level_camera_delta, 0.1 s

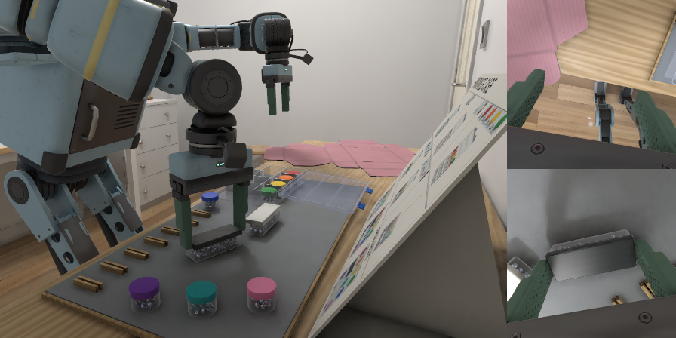R -59 223 477, -1 100 1, -77 0 -63, 83. L 74 95 1018, 5 100 -2, -44 0 -90, 90. Base. Camera 265, 0 26 97, 100 0 0

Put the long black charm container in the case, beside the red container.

R500499500500500500492 L500500500 B500500500
